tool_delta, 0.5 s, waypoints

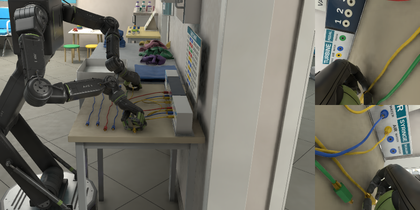R -76 598 1305, 4 84 -54, 100 -1 6, 1, tips 17 35 105, 18 60 106, 7 44 67, -10 40 60, -21 40 54. L -117 597 1864, -3 84 55, -100 0 -5, 0, tips 18 -36 105, 19 -56 107, 7 -44 71, -10 -40 63, -21 -39 57. Base. Camera 597, 1 34 94, 100 -3 0

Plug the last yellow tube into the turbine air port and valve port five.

R504496507501500499499t501504498i501496499m500500496r500501497l500501498 L498501503500500500500t501495498i501505498m500500495r500499495l500499497 B500500500
